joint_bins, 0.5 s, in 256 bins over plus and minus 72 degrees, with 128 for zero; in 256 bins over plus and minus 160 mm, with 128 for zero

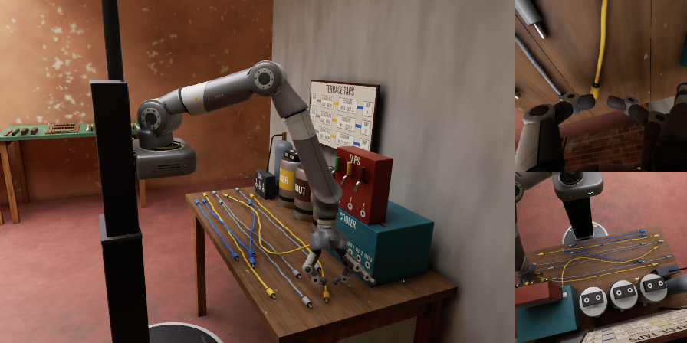R joints 38 65 -4 91 -34 22 7, 476 -437 46, -4 -25 -97, 91 -41 7, 18, tips 0 -22 158, 30 124 157, 0 20 160, -30 124 158. Torso joints 899. Base. Camera -150 -1258 696, 40 87 -28, 91 -41 2

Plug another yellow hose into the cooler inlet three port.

125 138 126 119 132 134 135 30 128 128 128 128 128 128 128 128 128 128 128 128 128 128 128 128
